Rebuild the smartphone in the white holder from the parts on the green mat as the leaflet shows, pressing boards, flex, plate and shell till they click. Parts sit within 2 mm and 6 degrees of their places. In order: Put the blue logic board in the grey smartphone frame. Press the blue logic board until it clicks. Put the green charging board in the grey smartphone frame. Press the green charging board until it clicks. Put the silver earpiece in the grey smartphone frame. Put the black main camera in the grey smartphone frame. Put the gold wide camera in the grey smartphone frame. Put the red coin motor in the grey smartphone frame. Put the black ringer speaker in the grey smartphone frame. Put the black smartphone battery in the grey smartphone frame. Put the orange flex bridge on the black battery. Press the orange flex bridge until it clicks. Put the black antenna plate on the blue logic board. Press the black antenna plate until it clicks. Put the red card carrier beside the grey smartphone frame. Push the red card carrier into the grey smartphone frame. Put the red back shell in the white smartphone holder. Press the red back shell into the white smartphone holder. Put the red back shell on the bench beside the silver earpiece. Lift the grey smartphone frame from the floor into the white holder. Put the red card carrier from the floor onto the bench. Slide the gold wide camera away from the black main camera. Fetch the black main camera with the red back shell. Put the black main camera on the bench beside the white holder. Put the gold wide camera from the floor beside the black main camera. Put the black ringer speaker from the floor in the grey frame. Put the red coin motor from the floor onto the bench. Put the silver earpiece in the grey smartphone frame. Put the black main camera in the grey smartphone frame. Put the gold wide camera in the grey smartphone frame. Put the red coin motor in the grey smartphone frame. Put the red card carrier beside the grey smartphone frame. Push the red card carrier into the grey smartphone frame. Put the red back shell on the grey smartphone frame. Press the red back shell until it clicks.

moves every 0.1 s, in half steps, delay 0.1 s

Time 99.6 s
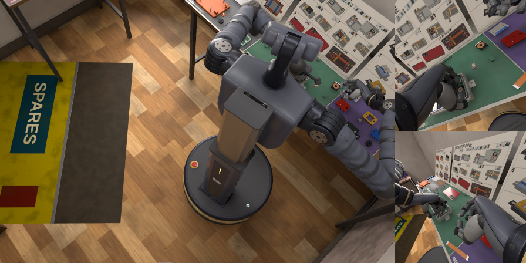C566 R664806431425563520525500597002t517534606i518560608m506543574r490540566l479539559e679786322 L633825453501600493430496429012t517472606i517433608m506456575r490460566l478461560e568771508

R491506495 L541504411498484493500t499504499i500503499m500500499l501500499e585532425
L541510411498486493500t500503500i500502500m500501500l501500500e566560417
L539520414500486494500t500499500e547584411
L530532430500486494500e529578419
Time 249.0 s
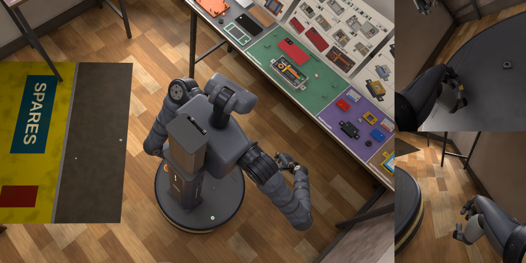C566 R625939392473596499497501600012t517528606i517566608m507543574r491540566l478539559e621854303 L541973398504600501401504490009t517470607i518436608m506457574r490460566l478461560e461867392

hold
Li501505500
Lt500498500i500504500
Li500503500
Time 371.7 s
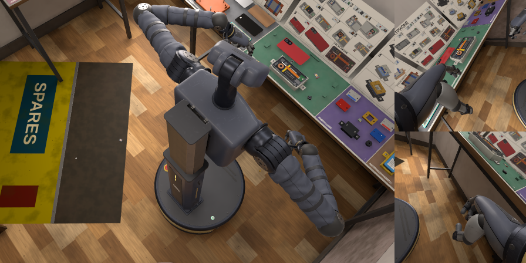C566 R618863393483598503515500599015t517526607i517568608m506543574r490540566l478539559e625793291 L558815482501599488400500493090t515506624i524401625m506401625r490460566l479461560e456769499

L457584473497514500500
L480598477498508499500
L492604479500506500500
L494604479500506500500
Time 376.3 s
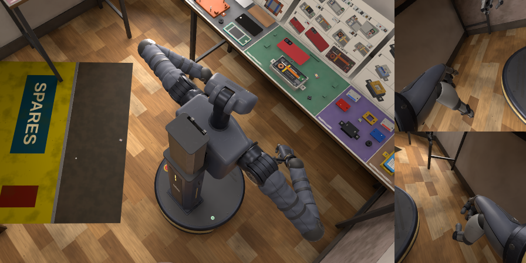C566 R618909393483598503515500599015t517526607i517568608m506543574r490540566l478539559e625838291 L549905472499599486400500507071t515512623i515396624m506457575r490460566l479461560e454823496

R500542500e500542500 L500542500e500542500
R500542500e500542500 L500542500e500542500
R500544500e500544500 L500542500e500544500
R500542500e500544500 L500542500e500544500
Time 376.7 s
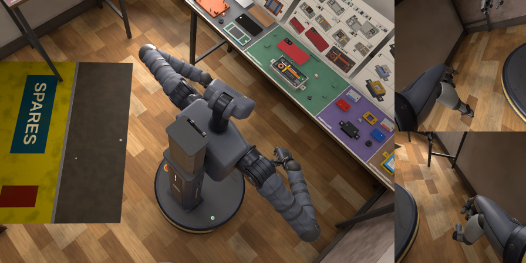C566 R618919393483598503515500599015t517526607i517568608m506543574r490540566l478539559e625847291 L549914472499599486400500507071t515512623i515396624m506457575r490460566l479461560e454832496

R500542500e500544500 L500544500e500544500
R500544500e500544500 L500544500e500544500
R500546500e500544500 L500546500e500544500
R500542500e500542500 L500542500e500542500
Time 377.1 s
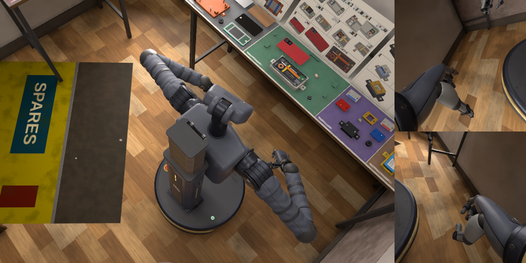C566 R618928393483598503515500599015t517526607i517568608m506543574r490540566l478539559e625857291 L549923472499599486400500507071t515512623i515396624m506457575r490460566l479461560e454842496

R500542500e500542500 L500540500e500542500
R500542500e500542500 L500540500e500542500
R500542500e500542500 L500542500e500542500
R500540500e500542500 L500542500e500542500
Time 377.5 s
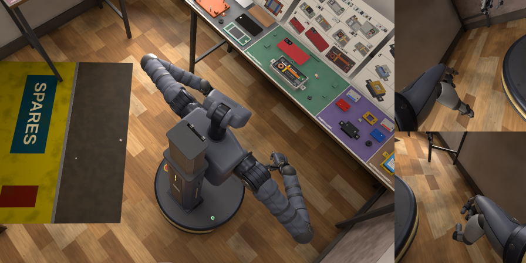C566 R618937393483598503515500599015t517526607i517568608m506543574r490540566l478539559e625866291 L549932472499599486400500507071t515512623i515396624m506457575r490460566l479461560e454851496

R500542500e500542500 L500542500e500542500
R500542500e500542500 L500542500e500542500
R500542500e500542500 L500542500e500542500
R500542500e500542500 L500542500e500542500
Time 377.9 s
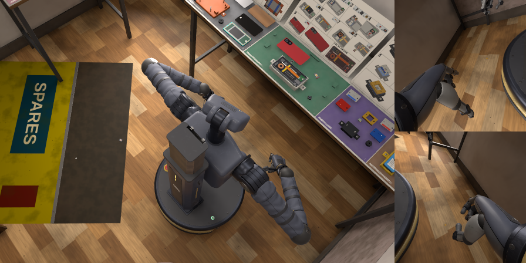C566 R618946393483598503515500599015t517526607i517568608m506543574r490540566l478539559e625875291 L549941472499599486400500507071t515512623i515396624m506457575r490460566l479461560e454860496

R498540499e500540500 L500540500e500542500
R500540500e500540500 L500540500e500540500
R500540500e500540500 L498540499e500540500
R500536500e500540500 L500536500e500538500
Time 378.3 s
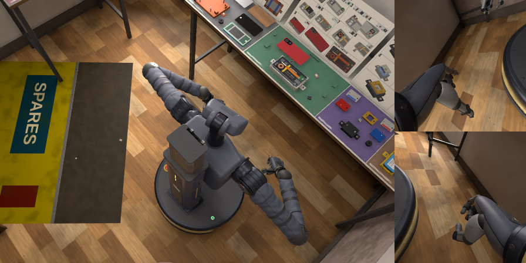C566 R618955393483598503515500599015t517526607i517568608m506543574r490540566l478539559e625884291 L549950472499599486400500507071t515512623i515396624m506457575r490460566l479461560e454869496

R500530500e501536498 L500530500e497536500
R500524500e503528500 L500524500e497530500
R500518500e503520500 L500518500e500520500
R500512500 L500510500e500510500
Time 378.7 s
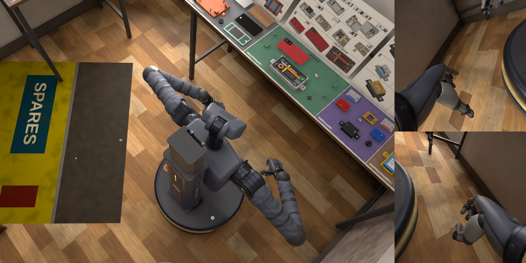C566 R618962393483598503515500599015t517526607i517568608m506543574r490540566l478539559e625891291 L549957472499599486400500507071t515512623i515396624m506457575r490460566l479461560e454877496

hold
hold
hold
L500502500
R500504500e500506500 L500506500e500506500
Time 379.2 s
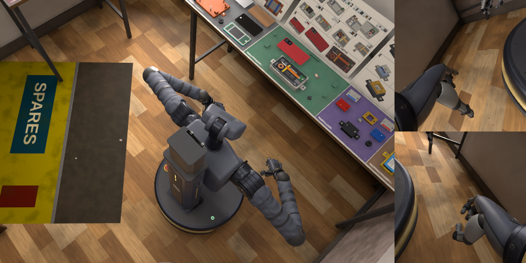C566 R618963393483598503515500599015t517526607i517568608m506543574r490540566l478539559e625893291 L549958472499599486400500507071t515512623i515396624m506457575r490460566l479461560e454878496

R500516500e500518500 L500518500e500518500
R498532499e500534500 L500532500e500532500
R498546499e500544500 L500546500e502544501
R500556500e499552502 L500556500e503552500
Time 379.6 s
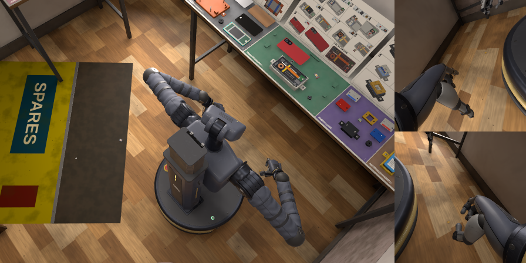C566 R618967393483598503515500599015t517526607i517568608m506543574r490540566l478539559e625896291 L549962472499599486400500507071t515512623i515396624m506457575r490460566l479461560e454882496

R502556501e497552503 L500556500e503552500
R500550500e499548502 L500548500e501548498
R500544500e500542500 L500542500e500544500
R500542500e500542500 L500542500e500542500
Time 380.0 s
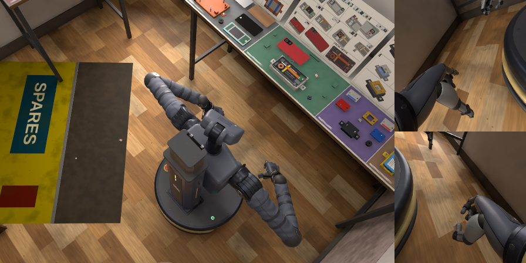C566 R618979393483598503515500599015t517526607i517568608m506543574r490540566l478539559e625907291 L549974472499599486400500507071t515512623i515396624m506457575r490460566l479461560e454892496

R500540500e500542500 L500542500e500542500
R500536500e501540498 L500536500e500540500
R500524500e504530498 L500524500e497530500
Re501514498
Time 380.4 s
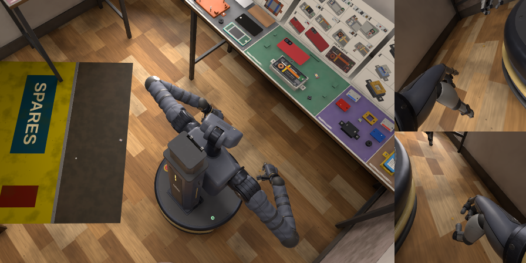C566 R618987393483598503515500599015t517526607i517568608m506543574r490540566l478539559e625916291 L549982472499599486400500507071t515512623i515396624m506457575r490460566l479461560e454901496

hold
hold
hold
hold
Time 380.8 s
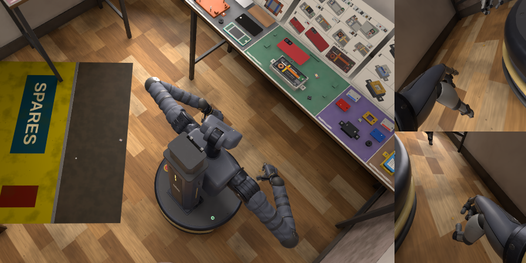C566 R618988393483598503515500599015t517526607i517568608m506543574r490540566l478539559e625918291 L549983472499599486400500507071t515512623i515396624m506457575r490460566l479461560e454903496

R505522510499496504500t500503500i500498500 Lt500495501i500506501
R513544522499490510500t500503499i500496498 Lt500489501i500512501
R518566534501486514500t500503500i500496500 Lt500487501i500512500
R521580543501484517500t500501499i500497499 Lt500489498
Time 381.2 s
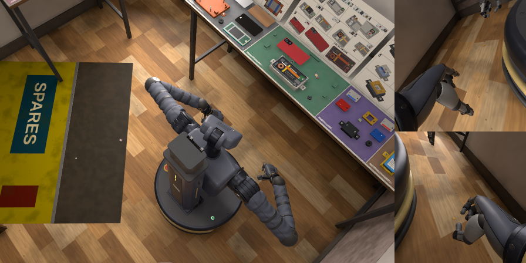C566 R619993395479598502512501599012t517528606i517566608m506543574r490540566l478539559e626922294 L549984472499599486400500507062t515507624i515403626m506457575r490460566l479461560e454903496

R523588547500482518500t501505498i501495498m500500497r500500498l501500498 Lt500489492i500509488
R526588547500482518500t500499500i500499500m500500501r500500501l501500500 Lt501487484i501512482
R524588545500482518500t500502499i500497499m500500499r500500499l500500499 Lt501490485i501510484
R523586544501482517500t500499501i500502501m500500502r500500501l500500501 Lt501489490i501509493
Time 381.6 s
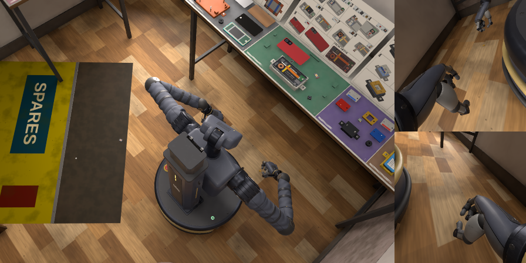C566 R623999404466594498499501600007t518531605i518562606m506543573r490540565l479539558e627935310 L549984472499599486400500507036t516490616i516420615m506457575r490460566l479461560e454903496

R516580536501486511500i500502501 Lt499496498i499499500
R511572523499490507500 Lt500495498i500503499m500500498r500500499l500500498
R506562511t500499501 Lt501496499i501505499m500500499r500499500l500500499
R503550503500500500500 Li501506499r500500501
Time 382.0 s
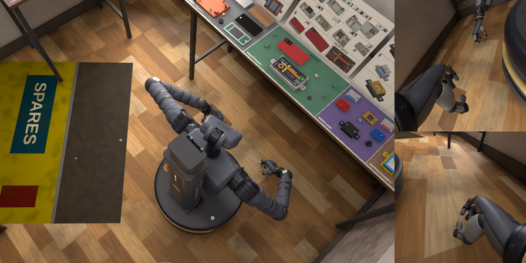C566 R626999412456590494488500599008t518530606i518564608m506543574r490540566l479539559e623947329 L549984472499599486400500507025t516481607i516424608m506457574r490460566l479461560e454903496

R500530497 Lt500498500r500500501l500500501
Lt500499500
Lt500499500
Li500502500r500500499
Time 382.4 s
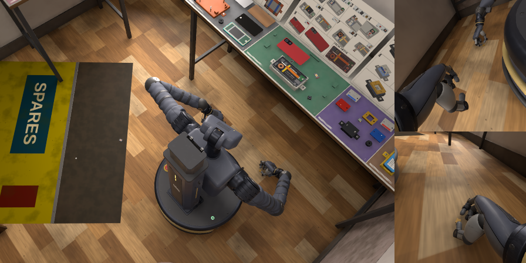C566 R626999412456590494488500599009t517530607i518564608m506543574r490540566l479539559e621949334 L549984472499599486400500507018t517477606i517430607m506457574r490460566l479461559e454903496

Lt500499500i500500501
R500506500500498500500
R500514500 Li500499500
R502518501
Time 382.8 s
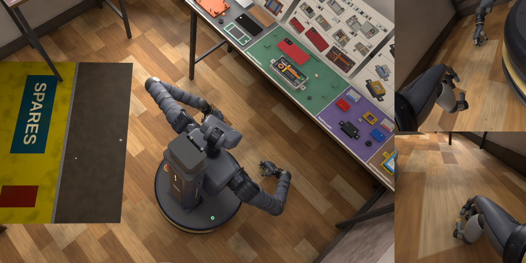C566 R626999412456590494487500599009t517530607i518564608m506543574r490540566l479539559e621949335 L549984472499599486400500507017t517476606i517430608m506457574r490460566l479461560e454903496

R502516501501498498500
R500510500
hold
hold
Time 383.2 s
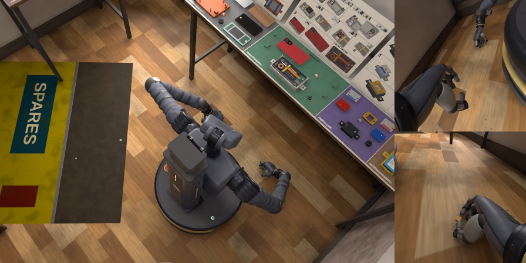C566 R626999412457590494486500599009t517530607i518564608m506543574r490540566l479539559e620951337 L549984472499599486400500507017t517476606i517430608m506457574r490460566l479461560e454903496

hold
R500500500t500505500i500495500
hold
Ri500495500
Rt500502500i501496500
hold
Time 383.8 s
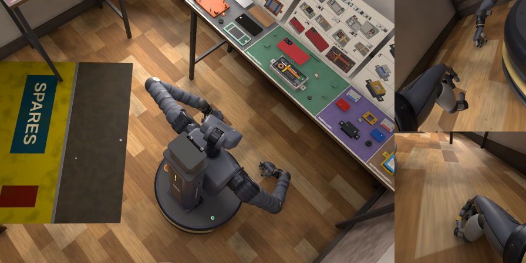C566 R626999412457590494486500599002t518534607i518560608m506543574r490540566l479539559e620951337 L549984472499599486400500507017t517476606i517430608m506457574r490460566l479461560e454903496

Rt500497499i500499499
Rt500500498i500497498m500500498r500500498l500500499
Rm500500497r500500497l500500497
Rm500500497
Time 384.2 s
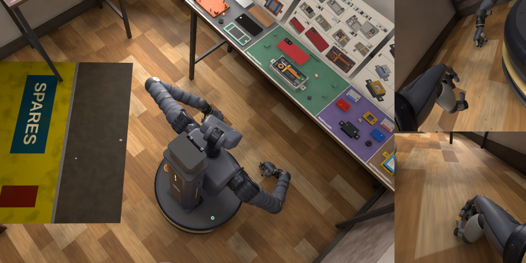C566 R626999412457590494486500599002t517533606i518558608m506543574r490540566l479539559e620951337 L549984472499599486400500507017t517476606i517430608m506457574r490460566l479461560e454903496

Rm500500497r500500497l500500498
Rm500500497r500501498l500501498
hold
Rr500501499
R500494500
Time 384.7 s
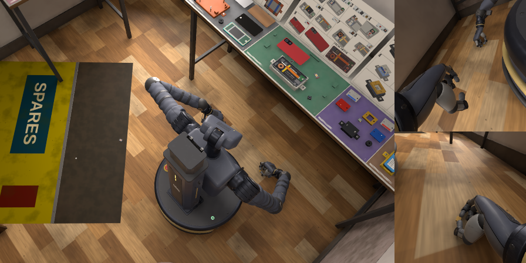C566 R626999412457590494486500599002t518533606i518558608m507543569r490541561l478540555e620951337 L549984472499599486400500507017t517476606i517430608m506457574r490460566l479461560e454903496

R500486500
R500480500
R500476500
R500476500
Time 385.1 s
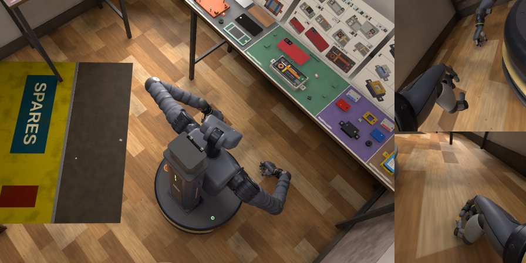C566 R626999412457590494486500599002t518533606i518558608m507543569r490541561l478541555e621950335 L549984472499599486400500507017t517476606i517430608m506457574r490460566l479461560e454903496

R500476500
R500482500
hold
R500498500
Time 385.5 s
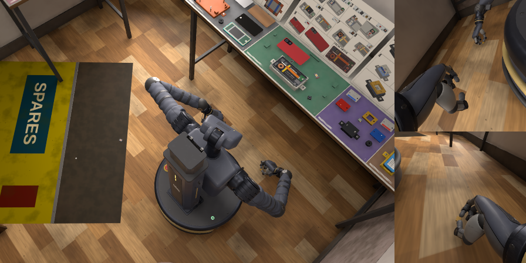C566 R626999412457590494486500599002t518533606i518558608m507543569r490541561l478541555e622948332 L549984472499599486400500507017t517476606i517430608m506457574r490460566l479461560e454903496

hold
hold
R505478494500500497500
R510454485501502493500
R517428475502502489500
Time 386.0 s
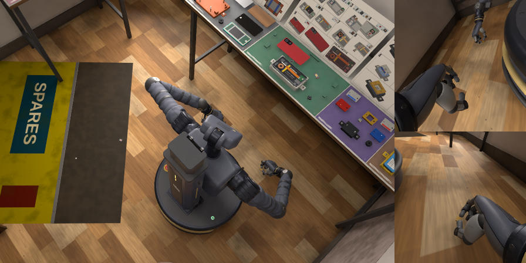C566 R627999412458591494486500599002t518533606i518558608m507543569r490541561l478541555e623947330 L549984472499599486400500507017t517476606i517430608m506457574r490460566l479461560e454903496

R519412469502502486500e531446429
R521402468502502486500e532436427
R521400468502502486500
R521398468503502484500
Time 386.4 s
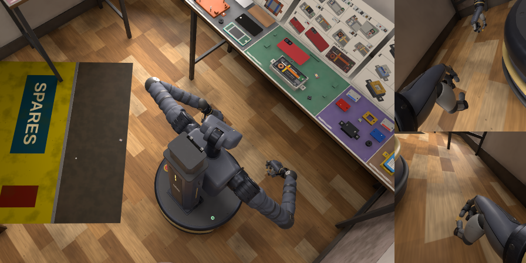C566 R631999405468595496488500599002t518533606i518558608m507543569r490541561l478541555e629937316 L549984472499599486400500507017t517476606i517430608m506457574r490460566l479461560e454903496

R521398468503502484500
R519398469502502486500i501497499m500501499r500500499
R517398472502502486500t500502499m500501498
R513396474501502487500i501496498l500500499
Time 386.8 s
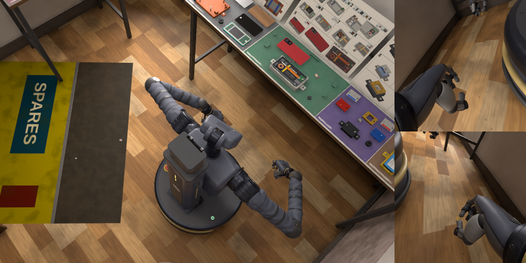C566 R636987398480598498490500599002t518533606i519557608m506544568r490541560l478541555e632922302 L549984472499599486400500507017t517476606i517430608m506457574r490460566l479461560e454903496

R510394477501502487500r499501499
R506394481501502487500t500502499i500496498
R503394481501502487500
R503394481499502489500
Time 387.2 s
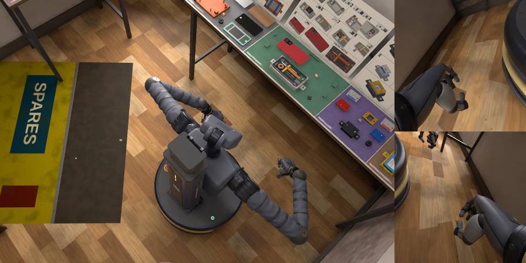C566 R638964394491600500491500600002t518534606i519557608m507544567r490542559l478541554e633906294 L549984472499599486400500507017t517476606i517430608m506457574r490460566l479461560e454903496

R502394483499504489500
R502394483501504487500
R502392483501502487500
R503394481501502487500
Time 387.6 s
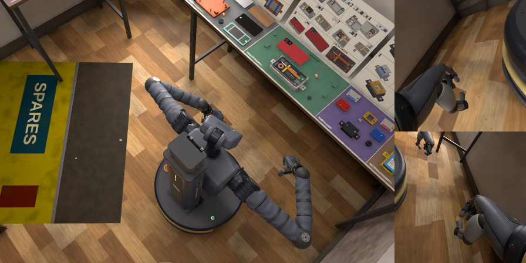C566 R639941390501600500494500600002t518534606i518557608m507544567r490542559l478541554e632892288 L549984472499599486400500507017t517476606i517430608m506457574r490460566l479461560e454903496

R505394483502504489500
R502394483502504489500
R502396483499502489500
R503404484499502489500
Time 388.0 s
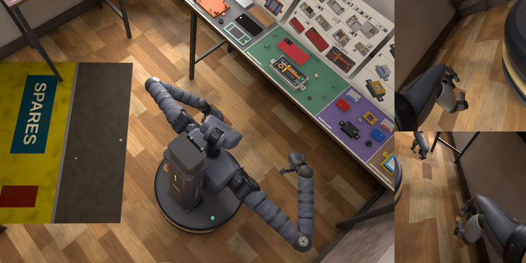C566 R640918386510599501496500600002t518534606i518557608m507544567r490542559l478541554e628882284 L549984472499599486400500507017t517476606i517430608m506457574r490460566l479461560e454903496

R503418487499502492500
R501442490500502494500
R501466493500500497500
R503484497500500497500i501497499
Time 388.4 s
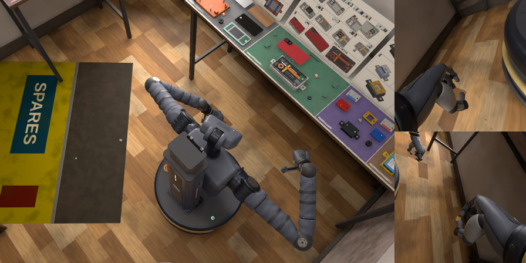C566 R641902383516599501498500600002t518534606i518557608m507544567r490542559l478541554e630883285 L549984472499599486400500507017t517476606i517430608m506457574r490460566l479461560e454903496

Rl501500500
Rm500500501
Rr500500501
R500500500l500500501
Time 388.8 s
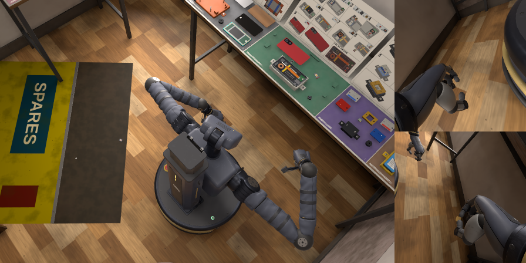C566 R641901383517599501498500600002t518534606i519557608m507544567r490542559l478541554e631884286 L549984472499599486400500507017t517476606i517430608m506457574r490460566l479461560e454903496

R500496500e498494499 L500496500
R500488500e498486499 L500488500e500490500
R500480500e498478499 L500480500e500482500
R500474500e500472500 L500474500e500474500
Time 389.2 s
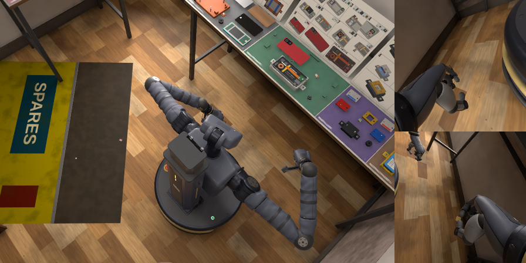C566 R641899383517599501498500600002t518534606i519557608m507544568r490542560l478541555e631883286 L549982472499599486400500507017t517476606i517430608m506457574r490460566l479461560e454902496

R500466500e500466500 L500466500e500466500
R500458500e502464501 L500460500e500460500
R500452500e506466505 L500452500e500456500
R499452502e506466505 L500452500e497454500
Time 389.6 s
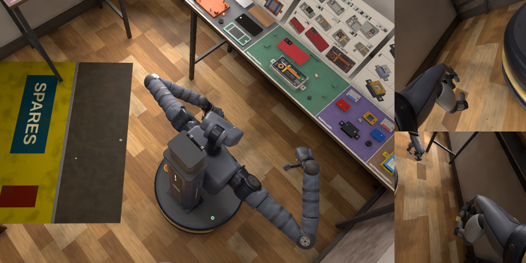C566 R641891383517599500498500600002t518534606i519557608m507544568r490542560l478541555e631876286 L549974472499599486400500507017t517476606i517430608m506457574r490460566l479461560e454895496

R500452500e505462504 L500452500e500454500
R500456500e500456500 L500456500e500456500
R500456500e500456500 L500456500e500456500
R500456500e500456500 L500456500e500456500
